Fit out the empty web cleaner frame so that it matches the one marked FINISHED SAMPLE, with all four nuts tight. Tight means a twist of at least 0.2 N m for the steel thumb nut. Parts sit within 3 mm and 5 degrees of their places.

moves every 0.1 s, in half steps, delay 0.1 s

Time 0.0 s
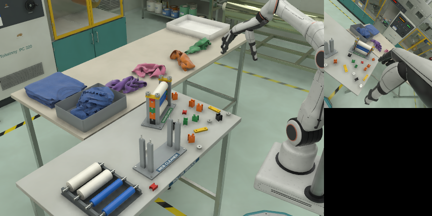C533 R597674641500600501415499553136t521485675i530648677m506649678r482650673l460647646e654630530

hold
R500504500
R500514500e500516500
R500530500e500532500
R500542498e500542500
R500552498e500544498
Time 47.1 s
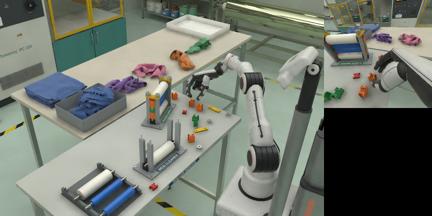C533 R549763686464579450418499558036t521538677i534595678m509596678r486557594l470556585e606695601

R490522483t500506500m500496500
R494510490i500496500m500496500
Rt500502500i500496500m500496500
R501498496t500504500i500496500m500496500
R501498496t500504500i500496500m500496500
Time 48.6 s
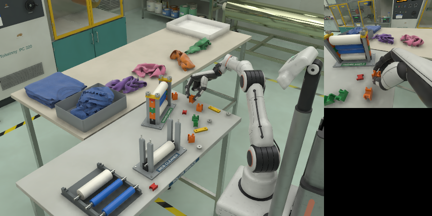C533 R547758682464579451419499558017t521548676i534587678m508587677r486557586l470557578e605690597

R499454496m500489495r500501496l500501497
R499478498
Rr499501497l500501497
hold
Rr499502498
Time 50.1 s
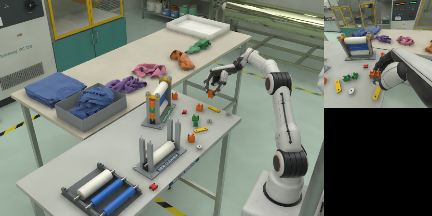C533 R574747674464579451418498558017t521548676i534586678m509587677r486560580l469559572e631688588

hold
hold
hold
hold
hold
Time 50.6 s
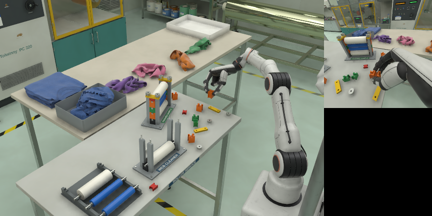C533 R573748674464579451418499558017t521548676i534586678m509587677r486560580l469559572e632688588

R498496493500502500500
R489490477500510500500
R478482457500520500500
R470476441502528500500
R466474431502532499500
R465474427500534498500
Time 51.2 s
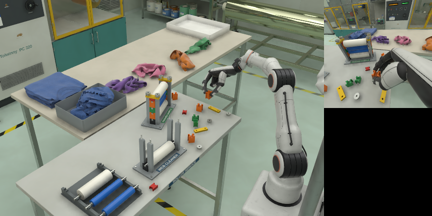C533 R568745667457579456427499568017t521548676i534586678m509587677r486560580l469559572e631677575

R460472422500536498500
R459472419500538498500
R456470414500538498500
R455470412502540500500
R455470416502538500500
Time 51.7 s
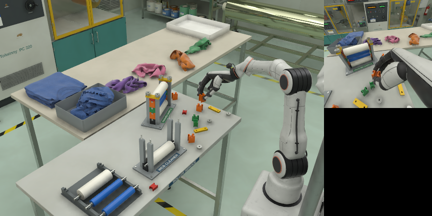C533 R557738647445579472455500589017t521548676i534586678m509587677r486560580l469559572e632660541

R461474426500534498500
R466478438499528498500
R472482449500522498500
R476484459500520498500
R478486463498516500500t503522493r500501499
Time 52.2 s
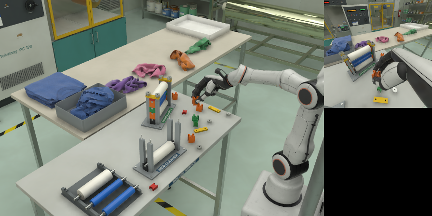C533 R547732629439579491484499599017t521548676i534586678m509587677r486560580l469559572e640659515

R479486468498514500500
R483488471500514500500
R485490471500512500500
R484490473498512500500
R482490473498514500500
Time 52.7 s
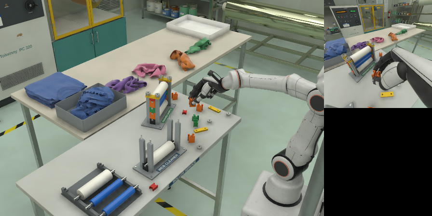C533 R542729621439579500498499600017t521548676i534586678m509587677r486561579l469559572e647660508

R483490471500514500500
R481490468500514500500
R480488466500516500500
R474486458498520500500
R466482446498524500500
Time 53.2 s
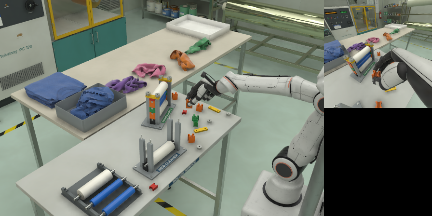C533 R537727613440579509513499599017t521548676i534586678m509587677r486561579l469559572e652661508

R461478436500530500500
R456476429500534500500
R450474421500536500500
R447476418498538500500
R448486421496536499500
